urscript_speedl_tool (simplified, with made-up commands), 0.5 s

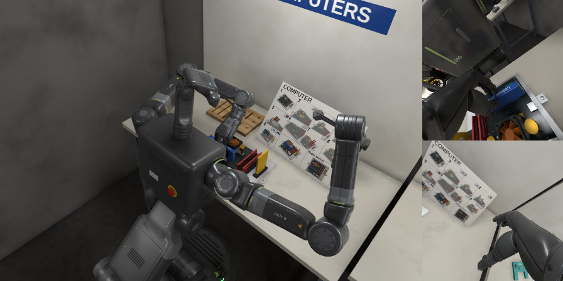R 434 776 747, 0 100 0, 69 0 73, 96, tips 15 -12 123, 21 106 124, 4 106 125, -13 107 122, -28 104 102. L 55 1010 1036, -5 100 -3, 68 6 73, 9, tips 14 -35 124, 23 -58 125, 5 -59 125, -10 -43 56, -22 -42 51. Base. Camera 1110, 0 69 72, 100 -1 0

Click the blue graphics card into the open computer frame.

right: speedl(in_tool([0.000, 0.000, 0.000, 0.00, 0.00, 0.00]), a=5)
right: rq_move(0)
right: set_thumb([0.000, 0.000, 0.000])
right: set_index([0.000, 0.000, 0.000])
right: set_middle([0.000, 0.000, 0.000])
right: set_ring([0.000, 0.000, 0.000])
right: set_little([0.000, 0.000, 0.000])
left: speedl(in_tool([-0.002, 0.001, 0.016, -0.01, 0.01, -0.02]), a=5)
left: rq_move(255)
left: set_thumb([0.000, 0.002, 0.002])
left: set_index([0.000, 0.002, -0.002])
left: set_middle([0.000, 0.000, 0.000])
left: set_ring([0.000, 0.000, 0.000])
left: set_little([0.000, 0.000, 0.000])
set_base([0.000, 0.000, 0.000])
